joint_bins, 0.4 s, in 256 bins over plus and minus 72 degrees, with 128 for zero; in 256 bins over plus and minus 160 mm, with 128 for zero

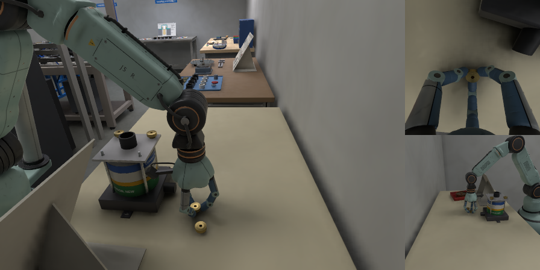R joints 3 18 104 1 48 -71, 454 -22 15, -1 0 -100, 38 92 0, 19, tips 0 -18 145, 15 9 145, -15 8 145. Torso joints 168. Base. Camera 500 -430 431, -4 88 -47, 100 2 -5

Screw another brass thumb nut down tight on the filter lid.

128 124 125 128 135 119 8 128 128 128 129 128 129 128 129 128 128 128 128 128
